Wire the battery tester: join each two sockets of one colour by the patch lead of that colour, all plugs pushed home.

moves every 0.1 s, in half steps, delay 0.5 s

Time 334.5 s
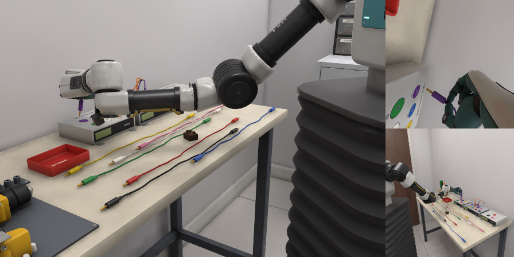C520 R418569517495544590400493497000t517536607i519552609m506545564r490543557l478542552e524551476

R508512494534488497500
R507510496528492497500
R505510497515496498500
R501508496506498500500
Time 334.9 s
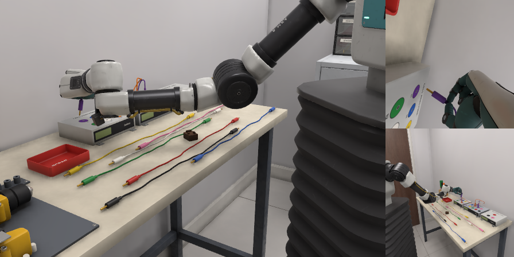C520 R418569517494542591400493497000t517536607i519552609m506545564r490543557l478542552e524551476

R501506496
R500502494
R498500491
R498500491
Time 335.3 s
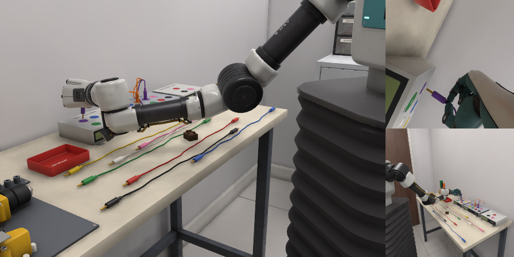C520 R419572516489522597401498489000t517536607i519552609m506545564r490543557l478542552e527554476

hold
hold
Rt501505497i501494496m500500501
Rt501506497m500500499l501500500
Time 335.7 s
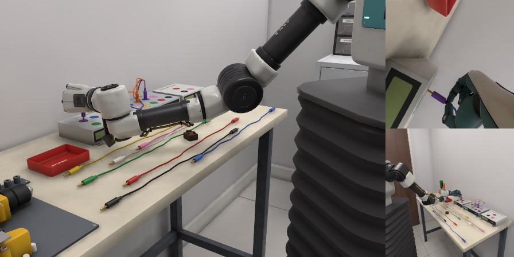C520 R419574516488520597401499488000t517536607i519552609m506545564r490543557l478542552e527554475

R502502501t502508495i502491494m500500499r500500499
R502512501t502510495i502490493
R504512501i502489493l500500499
R503504503t502510495
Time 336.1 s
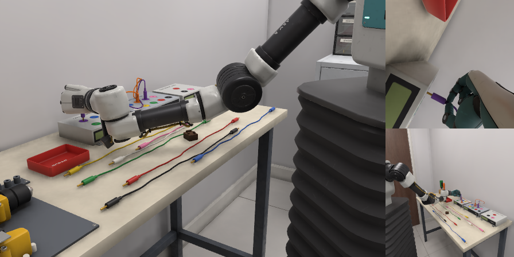C520 R418574515488520597401499488000t517537607i519552609m506545564r490543557l478542552e526553474

R503498505498500499500r500501499
R503504503
R504510501
R506518500501500498500
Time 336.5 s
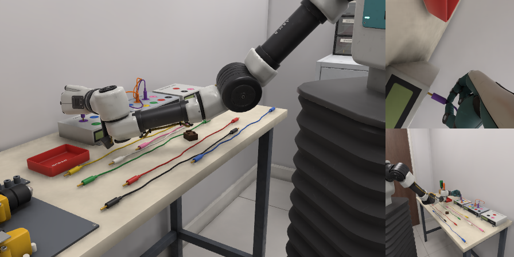C520 R418575515488520597401499488000t517537607i519552609m506545563r490543557l478542552e526553474

R506522500
R506526500
R506530500499500498500
R506530500
